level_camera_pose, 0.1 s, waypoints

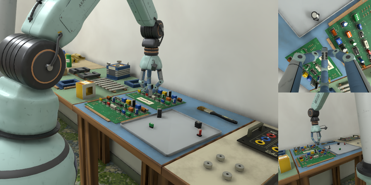R 58 322 1021, 1 100 -2, -91 2 41, 14, tips 0 -16 146, 14 8 146, -12 7 146. Base. Camera 411, 1 31 95, 100 -3 0
R515581505501600498409502541014t500500500i500500500m500500500 B500500500

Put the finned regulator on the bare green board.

R499581515501600497401502515000t500509496i491492494m508495496
